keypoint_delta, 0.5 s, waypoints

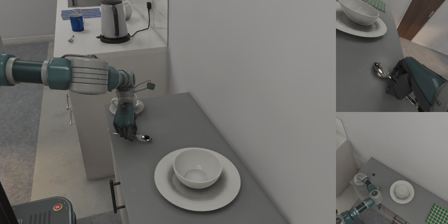R -125 673 855, 17 99 -3, -12 -1 -99, 6, tips 17 32 106, 18 61 108, 6 43 75, -10 40 67, -22 39 59. Camera 680, 0 54 84, 100 -1 0

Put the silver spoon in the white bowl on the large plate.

R500500500499500495500500506t500506500i501490500m500500499r500500500l500500500
